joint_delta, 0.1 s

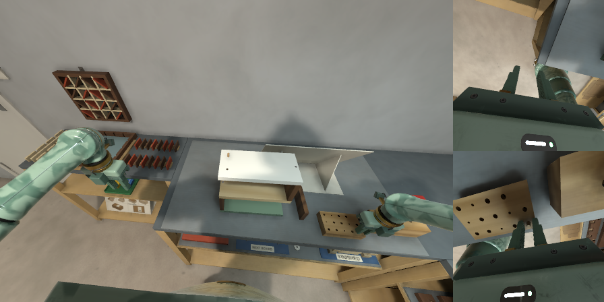R joints 64 62 -113 70 107 -47 22, 367 -505 60, 0 1 -100, -3 -100 -1, 17. L joints 18 55 -17 106 102 -125 67, 386 404 237, 1 0 -100, 0 -100 0, 36. Torso joints 493. Base. Head 5 46. Camera 106 7 732, 70 6 -72, 8 -100 0

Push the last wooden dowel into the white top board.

R501502500503499500501483
